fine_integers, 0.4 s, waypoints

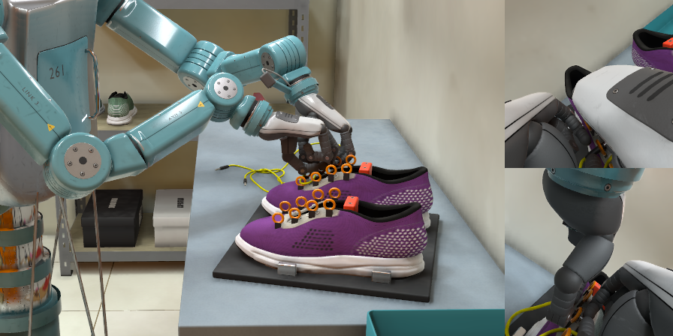R 613 14 94, 40 11 -91, 91 4 41, 0, tips 18 38 106, 19 51 108, 7 45 63. L 611 40 90, -5 -30 -95, -100 4 4, 6, tips 18 -32 106, 18 -63 108, 6 -44 73. Base. Camera 839 -1374 555, -23 92 -31, 97 25 1
61323,1379,9368,19582,20941,5324,0,1765,3834,10605,1913,5128,10794,689,4450,6302,61060,3978,9004,20025,-20713,2710,649,1759,-3177,10627,1789,-6273,10822,617,-4378,7318,0,0,0

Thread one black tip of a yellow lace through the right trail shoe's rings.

61337,-137,10089,18640,20684,3337,33,1861,4817,10031,2108,4071,10128,689,4456,6298,61076,4170,11543,19652,-19704,4543,688,1764,-3173,10629,1788,-6256,10811,604,-4389,7374,3,0,0
